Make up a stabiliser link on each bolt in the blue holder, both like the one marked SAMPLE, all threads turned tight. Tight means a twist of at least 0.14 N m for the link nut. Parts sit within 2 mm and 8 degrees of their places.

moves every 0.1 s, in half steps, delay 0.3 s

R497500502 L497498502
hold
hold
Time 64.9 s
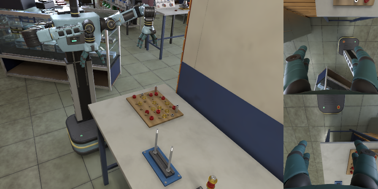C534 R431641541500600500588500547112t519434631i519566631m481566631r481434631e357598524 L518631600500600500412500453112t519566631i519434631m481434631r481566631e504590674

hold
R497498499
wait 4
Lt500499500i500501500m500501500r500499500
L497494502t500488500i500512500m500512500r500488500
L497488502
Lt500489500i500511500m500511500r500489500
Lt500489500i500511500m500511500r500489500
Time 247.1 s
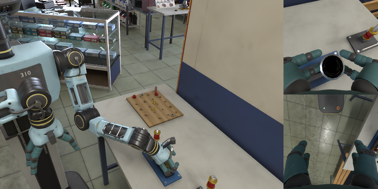C534 R440628353500600500574500567112t519434631i519566631m481566631r481434631e373585319 L544681388569572509513500401035t519526610i519474610m481474610r481525610e445657428

L395466503m500501499r500499499e450522529
L382462523502498499500t500497499i500504498m500504498r500496499e450528551
L388462566502496499500t500498500i500503500m500503500r500498500e448532578
L409466610502494499500t500497499i500505498m500504499r500496499e445532597
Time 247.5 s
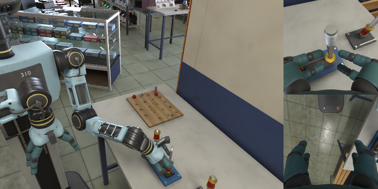C534 R440628353500600500574500567112t519434631i519566631m481566631r481434631e373585319 L537679387569572508513499401028t519522609i519478609m481478609r481522609e441659429

L437474647501494497500t500500501i500500501m500499501r500500501e446526608
L462480667501494497500m500500501e446518613
L482486677502492496500i500499501e440508602
L496488680504492495500
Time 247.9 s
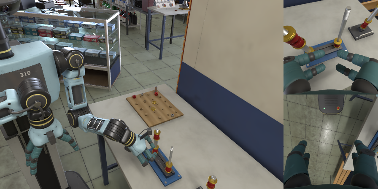C534 R440628353500600500574500567112t519434631i519566631m481566631r481434631e373585319 L518672397570571509514499401022t519519608i519482608m481481608r481519608e430665445

L506490681504492495500
L512492682504492495500
L517494683503492493500e459482592
L522496683503492493500e465476591
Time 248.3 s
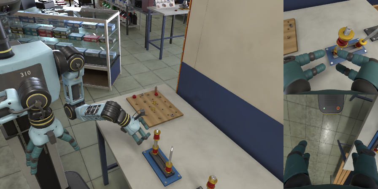C534 R440628353500600500574500567112t519434631i519566631m481566631r481434631e373585319 L515671420571570511517499401023t519520609i519481609m481480609r481519609e423666457

L525498681503494493500e469472586
L527498680503494493500e475470580
L528498679503494493500e481468574
L530500678503492493500e490468570
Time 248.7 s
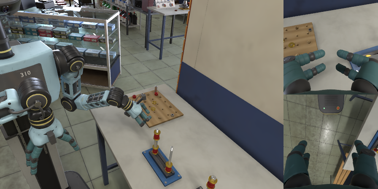C534 R440628353500600500574500567112t519434631i519566631m481566631r481434631e373585319 L518670449572568514520499402023t519520610i519481609m481481609r481520609e416663472

L533502678503492493500e498468568
L535504677503492493500e505468563
L536506679503492493500e511468562
L537508678e520466561
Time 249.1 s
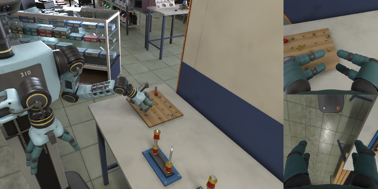C534 R440628353500600500574500567112t519434631i519566631m481566631r481434631e373585319 L524671480573566517523499403023t519520610i519481609m481481609r481520609e412657487

L537510678503492493500e528466558
L538512675
L537514666503492493500
L534516654
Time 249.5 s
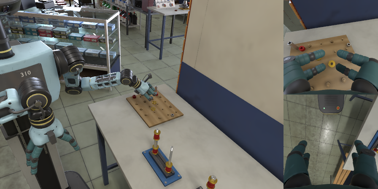C534 R440628353500600500574500567112t519434631i519566631m481566631r481434631e373585319 L530672507574564520526500404023t519520610i519481609m481481609r481520609e415652497

L530518633502494496500
L525520610502494496500
L518524581e533482522
L510524557
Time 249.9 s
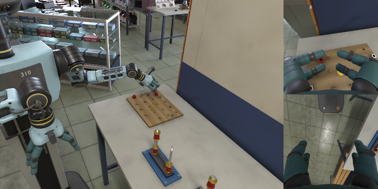C534 R440628353500600500574500567112t519434631i519566631m481566631r481434631e373585319 L536675530575562522529499404023t519520610i519481609m481481609r481520609e419648503

L504518533
L501510516
hold
hold
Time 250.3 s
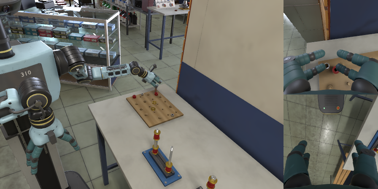C534 R440628353500600500574500567112t519434631i519566631m481566631r481434631e373586319 L540678546576561524531499405023t519520610i519481609m481481609r481520609e426644508

hold
hold
hold
hold
L497500499
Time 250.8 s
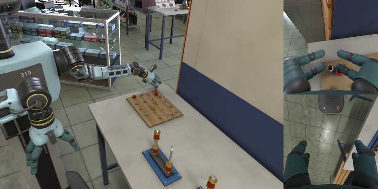C534 R440628353500600500574500567112t519434631i519566631m481566631r481434631e373586319 L540680547576560525531500405023t519520610i519481609m481481609r481520609e426644508

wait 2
L497508499
L497518499
L497532499
L497540499
L497540499
L496536500
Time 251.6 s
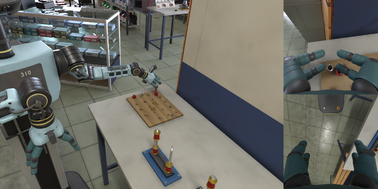C534 R440628353500600500574500567112t519434631i519566631m481566631r481434631e373586319 L540681547576560525531500405023t519520610i519481609m481481609r481520609e426645508

L497528499
L496522500
hold
hold
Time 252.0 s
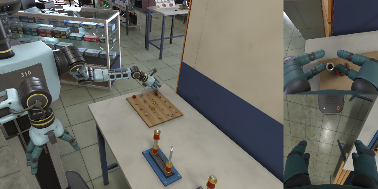C534 R440628353500600500574500567112t519434631i519566631m481566631r481434631e373586319 L540687547576560525531500405023t519520610i519481609m481481609r481520609e427646506

hold
Lt500495500i500505500m500505500r500495500
hold
Lt500495500i500505500m500505500r500495500
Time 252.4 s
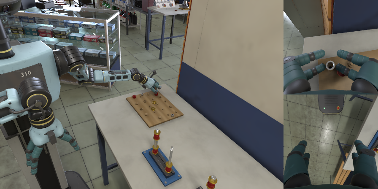C534 R440628353500600500574500567112t519434631i519566631m481566631r481434631e373586319 L540690547576560525531500405023t519520610i519481609m481481609r481520609e428647506

Lt500498499i500502499m500502499r500498499
Lt500496497i500506496m500507496r500494496
Lt500494495i500510493m500510493r500490493
Li500509494
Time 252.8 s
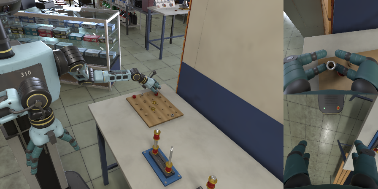C534 R440628353500600500574500567112t519434631i519566631m481566631r481434631e373586319 L540690547576561525531500405014t519515610i519485609m481485609r481515609e428647505

Lt500498498i500504497m500507495r500492495
Lt500503504i500494505m500500502r500499501
hold
Lr500499501
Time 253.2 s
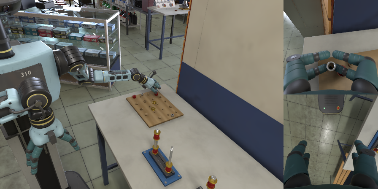C534 R440628353500600500574500567112t519434631i519566631m481566631r481434631e373586319 L540690547576561525531500405001t519510605i519493604m481487608r481514608e428647505

Lr500498500
Lr500497500
L500496500m500502499
L500482500m500503499r500497499
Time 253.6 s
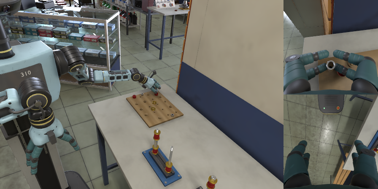C534 R440628353500600500574500567112t519434631i519566631m481566631r481434631e373586319 L540690547576560525531500405009t519513609i519487608m481485610r481515610e428647506

L501466497
L505444482r500497498
L513430461m500503498
L526422429m500504498r500496497e508504495
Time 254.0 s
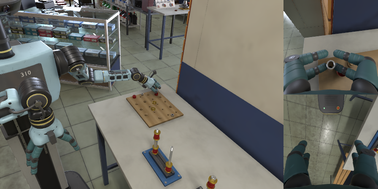C534 R440628353500600500574500567112t519434631i519566631m481566631r481434631e373586319 L540688547576561525531500405009t519513609i519487609m481486610r481514611e427647506

L539420402502502499500m500504497
L548424375r500496497
L551428356499504498500r500496497
L550432345m500504497e553522471
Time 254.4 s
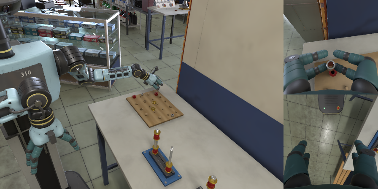C534 R440628353500600500574500567112t519434631i519566631m481566631r481434631e373585319 L544677538576561525531500405009t519513609i519487609m481486610r481514610e428647505

L546436338499504498500r500496496e560518471
L541440334e565514468
L535444331500504500500e570512465
L529446330m500505497e574508460
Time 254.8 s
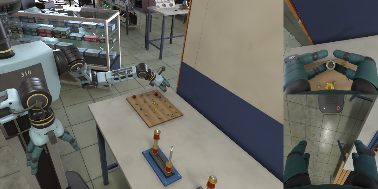C534 R440628353500600500574500567112t519434631i519566631m481566631r481434631e373586319 L552667515576560524530500404009t519513609i519487609m481486610r481514610e436651500

L524448326500504500500r500495497e577504458
L517452326e579500452
L511454324499504498500e581498448
L503456325499504498500e579496442
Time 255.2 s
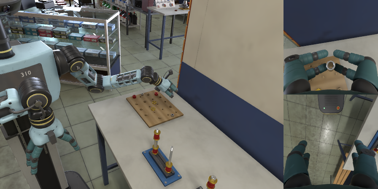C534 R440628353500600500574500567112t519434631i519566631m481566631r481434631e373585319 L558659488576560523528500404009t519513609i519487609m481486609r481514609e447653494

L497458324e579494433
L489462322500506500500m500505497e575492424
L483464324r500494497e570490413
L475466324e563490401
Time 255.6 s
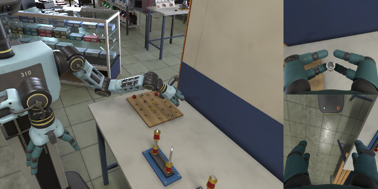C534 R440628353500600500574500567112t519434631i519566631m481566631r481434631e373585319 L560653463577560522527500404009t519513609i519487609m481486609r481514609e456652488

L468468323498506501500e554490392
L463470322m500506497e544490382
L457474324497506499500e531488378
L453478333r500494497e521486380
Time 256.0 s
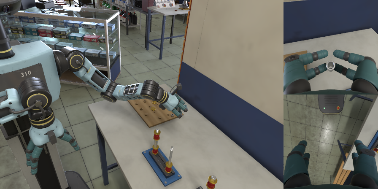C534 R440628353500600500574500567112t519434631i519566631m481566631r481434631e373585319 L557648432577560521525501403009t519513609i519487609m481486609r481514609e470651471

L452484346e511484386
L453490366499504498500
L457496388m500506496
L466504417500504500500r500493496e483496433
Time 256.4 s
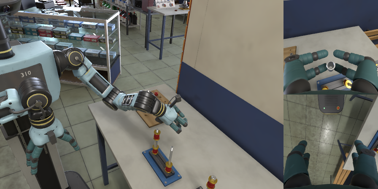C534 R440628353500600500574500567112t519434631i519566631m481566631r481434631e373585319 L552645408577560519524500403009t519513609i519487609m481486609r481514609e473650457

L475510442e476504447
L483510466
hold
hold
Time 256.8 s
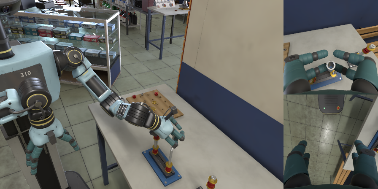C534 R440628353500600500574500567112t519434631i519566631m481566631r481434631e373585319 L545645390578560518522501403009t519513609i519487609m481487609r481514610e472648441

hold
hold
L497502502m500507496r500493495
L495504503
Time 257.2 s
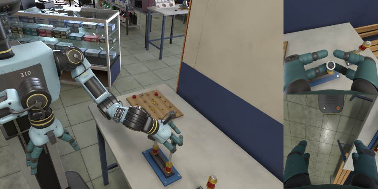C534 R440628353500600500574500567112t519434631i519566631m481566631r481434631e373585319 L544646388578560518522500402009t519513609i519487609m481487609r481514610e470649438

L495508503
L497510502
L497510502
L498512501
L498516501r500492495
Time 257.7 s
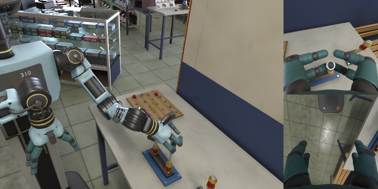C534 R440628353500600500574500567112t519434631i519566631m481566631r481434631e373585319 L544647388578560518522500402009t519513609i519487609m481487609r481513609e470649439

L498524501
L496536500m500507495
L496548500
L496562500
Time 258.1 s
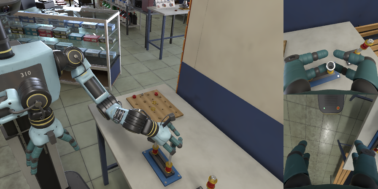C534 R440628353500600500574500567112t519434631i519566631m481566631r481434631e373585319 L544650388578560518522500402009t519513609i519487609m481487609r481513609e469650440

L496572500
L496578500
L496576500
L496568500e489510512
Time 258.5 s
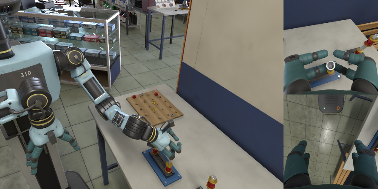C534 R440628353500600500574500567112t519434631i519566631m481566631r481434631e373585319 L544657388578560518522500402009t519513609i519487609m481487609r481513609e467652441

L496556500m500508495
L496544500
L496530500t500506500i500494500m500502496r500498495
L496516500t500509500i500492500m500498496r500502495
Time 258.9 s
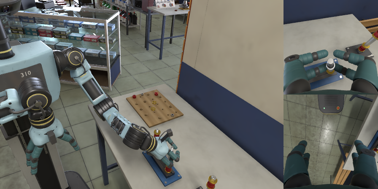C534 R440628353500600500574500567112t519434631i519566631m481566631r481434631e373585319 L544669388578560518522500402009t519513609i519487609m481486609r481513609e464654443

Lm500497496r500503495
L496502500t500504500m500496497r500504497
Lm500496499r500504500
Lm500496502r500505503
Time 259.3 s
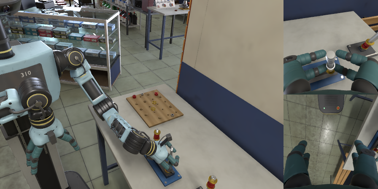C534 R440628353500600500574500567112t519434631i519566631m481566631r481434631e373585319 L544674388578560518522500402021t519519609i519482609m481485607r481515607e463655444

Lm500496503r500504504
Lm500497503
L498498501
hold
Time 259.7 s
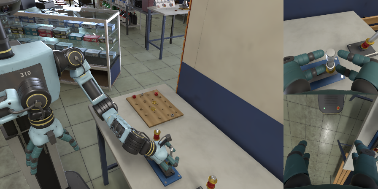C534 R440628353500600500574500567112t519434631i519566631m481566631r481434631e373585319 L544675388578560517522500402026t519521609i519479609m481481606r481519606e463655444

hold
L487486499t500503500i500496501m500497501r500503501
L473472496
L451452491
L434436490r500502500e468512480
L416418499498500501500m500499500e445520469
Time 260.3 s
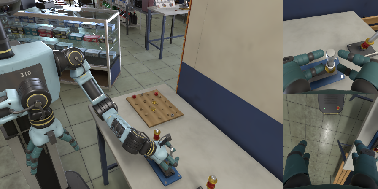C534 R440628353500600500574500567112t519434631i519566631m481566631r481434631e373585319 L543673388578560517522500402030t519523609i519477609m481477609r481523609e463655444

L406406520498498501500e420526463
L413414568498496504500e408532483
L429430616499492506500e407534507
L453456658501490509500e417532534
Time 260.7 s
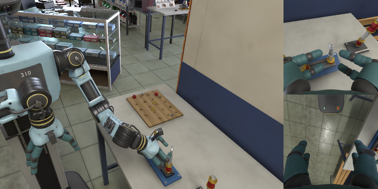C534 R440628353500600500574500567112t519434631i519566631m481566631r481434631e373585319 L531662387578561516521499402033t519524609i519475610m481476609r481525609e456658441

L474478678501488509500e435528558
L489496687501488509500e450522577
L499508688501488509500e458516586
L506516688501490509500e459510588
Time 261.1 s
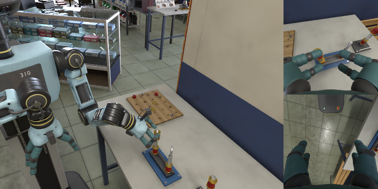C534 R440628353500600500574500567112t519434631i519566631m481566631r481434631e373585319 L523653403575564517523499403033t519524609i519475610m481475609r481525609e445663442

L510520688499490510500e459504585
L512526687500490507500e461500580
L516530685500490507500e461496572
L519536682500492507500e465494565
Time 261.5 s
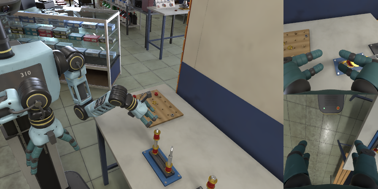C534 R440628353500600500574500567112t519434631i519566631m481566631r481434631e373585319 L523655432571568520528499404033t519524609i519475610m481475609r481525609e437666455

L521540681498492508500e474490559
L523546682498492508500e482490557
L525550681498492508500e489488554
L524556679497492507500e496486553
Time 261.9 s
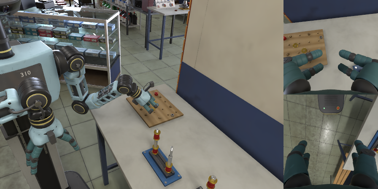C534 R440628353500600500574500567112t519434631i519566631m481566631r481434631e373585319 L526662464566572522532499405033t519524609i519475610m481475609r481525609e429665469

L524562675497492507500e503486550
L523566663499492506500e508486547
L522570650499492506500e512486542
L519572623e513488532
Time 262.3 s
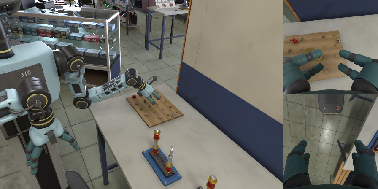C534 R440628353500600500574500567112t519434631i519566631m481566631r481434631e373585319 L530669488562575523535500406033t519524609i519475610m481475609r481525609e428664476

L514570596499494503500e512490523
L508562564
L504550540
L500534522
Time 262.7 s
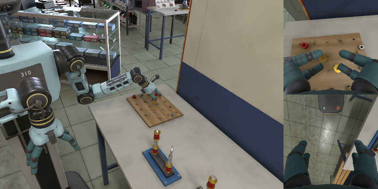C534 R440628353500600500574500567112t519434631i519566631m481566631r481434631e373585319 L534681511559577524538500408033t519524609i519475610m481475609r481525609e430661483

hold
hold
hold
hold
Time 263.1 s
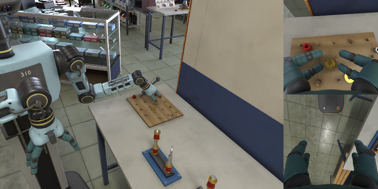C534 R440628353500600500574500567112t519434631i519566631m481566631r481434631e373585319 L535689517558578525539500408033t519524609i519475610m481475609r481525609e431661484

hold
L499510498
L499520498
L499532498
L498534501t500494500i500505500m500506500r500494500
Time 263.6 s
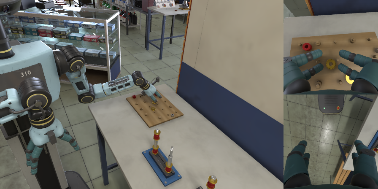C534 R440628353500600500574500567112t519434631i519566631m481566631r481434631e373585319 L535689518558578525540500408033t519524609i519475610m481475609r481525609e431661484

L498530501t500488500i500511500m500512500r500488500
L498522501t500488500i500512500m500512500r500488500
L497512499t500499499i500503499m500502499r500498499
Lt500498497i500505496m500505496r500495496
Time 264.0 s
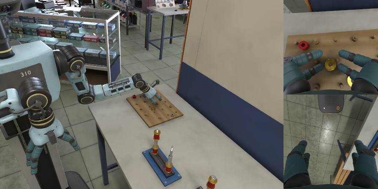C534 R440628353500600500574500567112t519434631i519566631m481566631r481434631e373585319 L535695517558578525540500408024t519519609i519479610m481480610r481520609e431661483

Lt500497496i500507494m500509493r500491493
Lt500493495i500510492m500512492r500488492
Lt500495497i500508495
Lt500498499i500504498
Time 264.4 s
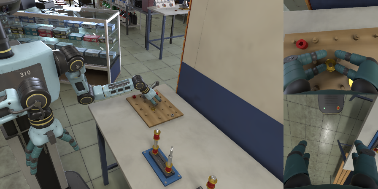C534 R440628353500600500574500567112t519434631i519566631m481566631r481434631e373585319 L535696517558578525540500408013t519515608i519486608m481483609r481517609e431661482

Li500501501
hold
hold
hold
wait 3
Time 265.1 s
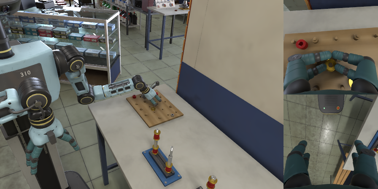C534 R440628353500600500574500567112t519434631i519566631m481566631r481434631e373585319 L535696517558578525539500408000t519509605i519494604m481483609r481517609e431661483

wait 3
L497488499
L499468498
L504442491
L511422476500502500500e519494511
L528418444500504500500e537494505
L547422411500506500500e553496494
L560426379500508500500e568498480
